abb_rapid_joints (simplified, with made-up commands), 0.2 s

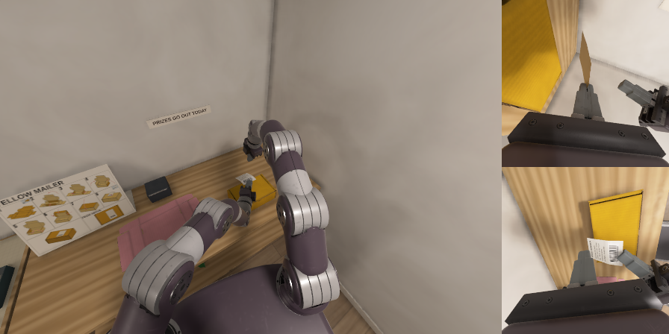R joints 8 41 16 60 7 48 -114, 627 -251 275, 26 5 -96, -94 -20 -27, 0. L joints -45 52 43 62 18 -60 -89, 546 -217 182, 86 -48 -15, 20 4 98, 0. Torso joints 785. Base. Camera 20 -30 863, 66 -24 -71, -35 -94 0
T_ROB_R: MoveAbsJ [8.2,40.8,16.1,60.4,6.8,48.2,-114.0], v10, fine, tool0;
T_ROB_R: g_MoveTo 0.0;
T_ROB_L: MoveAbsJ [-45.5,52.5,43.4,61.6,18.5,-59.9,-89.4], v10, fine, tool0;
T_ROB_L: g_MoveTo 0.1;
Set_torso [784.5];
Set_base [0.0,0.0,0.0];

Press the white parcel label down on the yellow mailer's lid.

T_ROB_R: MoveAbsJ [8.1,43.7,18.4,60.4,7.4,43.1,-114.9], v300, fine, tool0;
T_ROB_L: MoveAbsJ [-50.5,59.0,38.6,55.5,25.0,-56.5,-93.5], v300, fine, tool0;
T_ROB_L: g_MoveTo 0.2;
